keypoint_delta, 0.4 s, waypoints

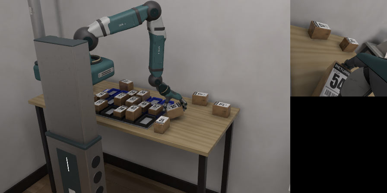R 143 781 1578, -2 99 14, 99 0 12, 96, tips 15 -12 123, 21 100 126, 4 101 125. Base. Camera 851, -1 40 91, 100 3 0

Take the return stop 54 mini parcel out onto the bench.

R500513499515501502488500498t501526504i500489502m500489500 B500500500
